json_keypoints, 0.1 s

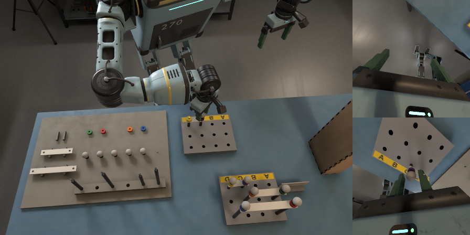R 456 -86 106, 0 0 -100, 41 -91 0, 36. L 332 300 229, 0 0 -100, 0 -100 0, 110. Base. Camera 881 -406 923, -47 23 -85, 44 90 0
{"right": {"points": [455.5, -85.9, 225.7, 444.3, -60.1, 105.7, 467.2, -111.3, 105.6]}, "left": {"points": [331.5, 299.8, 348.9, 331.7, 234.7, 229.0, 331.6, 364.7, 228.9]}, "base": [0.0, 0.0, 0.000]}

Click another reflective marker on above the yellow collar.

{"right": {"points": [455.3, -85.8, 233.2, 444.3, -60.1, 113.1, 467.2, -111.3, 113.2]}, "left": {"points": [331.5, 299.9, 348.8, 331.6, 234.7, 228.9, 331.6, 364.7, 228.7]}, "base": [0.0, 0.2, 0.000]}
